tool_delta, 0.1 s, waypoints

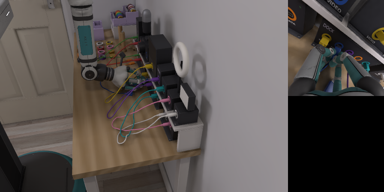R -19 634 964, 91 37 20, 9 29 -95, 9, tips 0 -13 143, -16 5 123, 12 6 141, 2 11 141, -16 -5 144. Base. Camera 682, -1 60 80, 100 2 0

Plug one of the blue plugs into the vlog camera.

R504497503500500500516t500527479i499500500m474475469r512469469l539513464 B500500500
